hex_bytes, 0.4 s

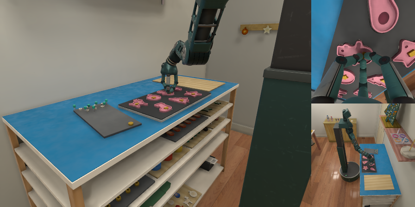R 74 296 1030, 0 100 0, 76 0 -65, 6, tips 0 -10 153, 10 6 154, -11 6 153. Base. Camera 1115, 0 34 94, 100 1 0

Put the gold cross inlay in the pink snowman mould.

800800800800800800E5680077B81E88D84D82F77F84D824800800800
